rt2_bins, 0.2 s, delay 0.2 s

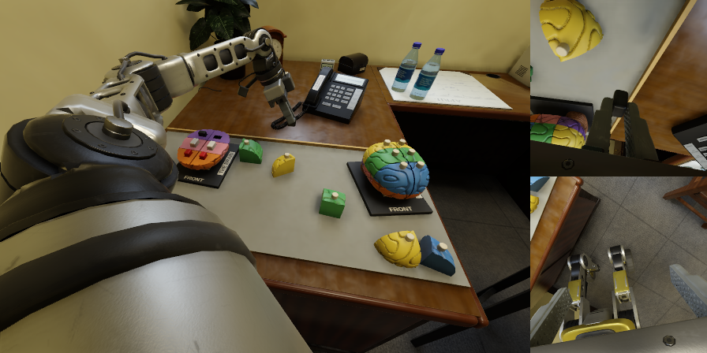R 299 -165 1103, 0 0 -100, 0 -100 0, 110. L 490 500 892, 35 -29 -89, 65 76 0, 15. Base. Head 54 45. Camera 87 66 1232, 41 58 -71, 81 -58 0

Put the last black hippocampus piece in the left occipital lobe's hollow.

0 128 128 128 128 128 128 0 92 152 127 128 129 120 255 128 128 128 128 128
